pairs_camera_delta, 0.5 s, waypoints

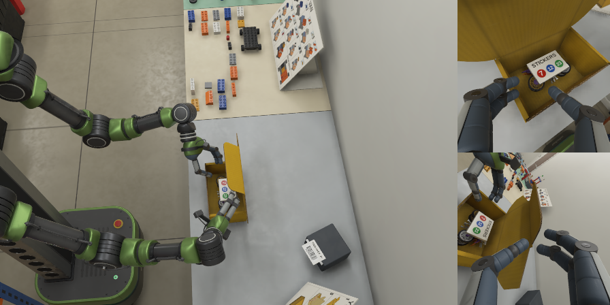R 7 155 1487, 39 -69 61, 40 -47 -79, 17, tips 0 -16 142, 12 25 147, -12 11 141. L -57 56 1702, 61 64 47, -50 77 -40, 46, tips 0 32 145, 12 -31 146, -12 -31 146. Base. Camera 2419, -3 -49 -87

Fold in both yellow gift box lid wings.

R: position x=+2 y=+2 z=-1 rotation rx=+0.0 ry=-1.4 rz=+0.8 grip=+14 thumb thumb_x=+0 thumb_y=-8 thumb_z=+4 index index_x=+0 index_y=-1 index_z=+0 middle middle_x=+0 middle_y=+13 middle_z=+5 | L: position x=+0 y=+3 z=+6 rotation rx=-0.5 ry=-0.7 rz=+0.4 grip=+2 thumb thumb_x=+0 thumb_y=+1 thumb_z=+0 index index_x=+0 index_y=+0 index_z=+1 middle middle_x=+0 middle_y=-5 middle_z=+2 | base forward=+0 left=+0 turn_left=+0.0
